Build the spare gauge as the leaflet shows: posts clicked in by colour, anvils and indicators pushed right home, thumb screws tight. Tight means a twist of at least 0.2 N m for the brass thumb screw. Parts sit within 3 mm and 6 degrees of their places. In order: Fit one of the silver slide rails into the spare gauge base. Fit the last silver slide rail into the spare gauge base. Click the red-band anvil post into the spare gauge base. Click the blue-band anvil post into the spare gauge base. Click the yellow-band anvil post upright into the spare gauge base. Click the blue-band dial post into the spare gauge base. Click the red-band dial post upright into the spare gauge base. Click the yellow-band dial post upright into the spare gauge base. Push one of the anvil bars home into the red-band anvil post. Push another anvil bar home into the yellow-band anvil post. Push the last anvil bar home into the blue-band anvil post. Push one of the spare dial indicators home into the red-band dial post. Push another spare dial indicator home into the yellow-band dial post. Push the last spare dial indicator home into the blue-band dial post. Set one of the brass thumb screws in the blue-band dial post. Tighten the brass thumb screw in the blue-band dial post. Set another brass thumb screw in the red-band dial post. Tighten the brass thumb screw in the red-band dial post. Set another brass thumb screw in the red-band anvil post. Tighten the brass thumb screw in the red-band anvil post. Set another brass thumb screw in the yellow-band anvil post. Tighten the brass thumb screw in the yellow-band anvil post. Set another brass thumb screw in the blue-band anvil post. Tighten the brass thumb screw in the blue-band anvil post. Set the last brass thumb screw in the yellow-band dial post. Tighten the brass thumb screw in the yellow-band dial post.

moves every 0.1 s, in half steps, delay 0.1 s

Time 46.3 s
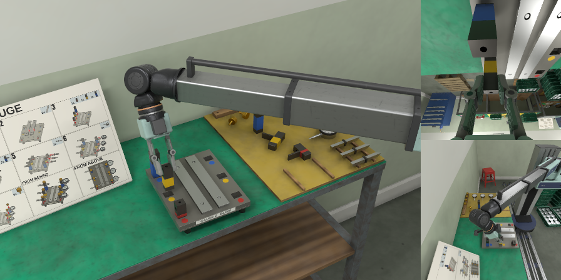C537 R465702488521587456590500543024e476652505

R498504499
hold
R500500500
hold
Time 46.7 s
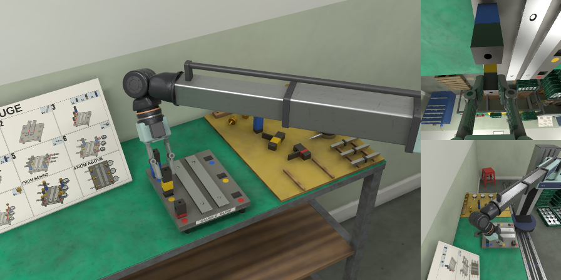C537 R464703488522587455590500543024e475653505

hold
R500504500
R500512500
R500518500
R500520500
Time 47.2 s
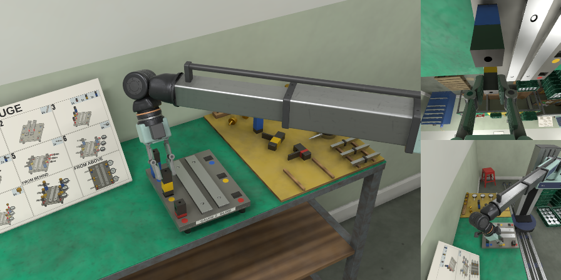C537 R464704488522587455590500543024e475654505

R502520501
R500520500
R500520500
R500518500
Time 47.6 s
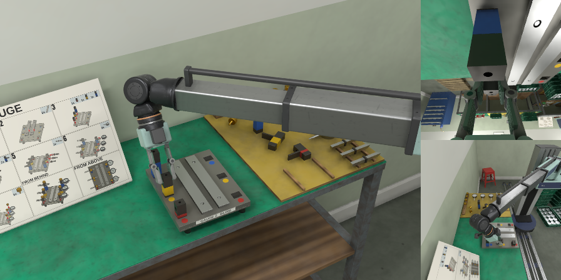C537 R464708488522587455590500543024e476657505

R500518500
R500522500
R500524500
R500520500
